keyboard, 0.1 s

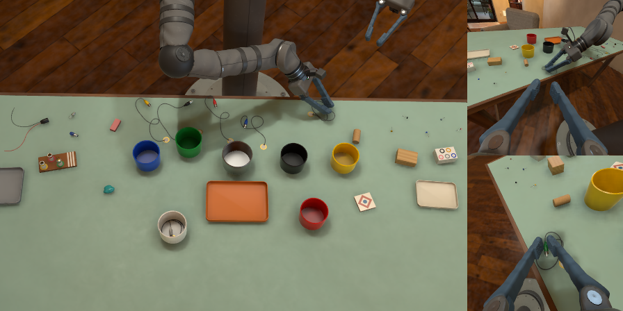R 341 1603 1041, 64 72 -27, -39 1 -92, 9. L 483 1479 1219, -50 42 -76, -82 5 57, 23. Camera 2422, 3 88 47, 100 -3 0

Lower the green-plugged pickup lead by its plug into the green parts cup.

R> r4 x1
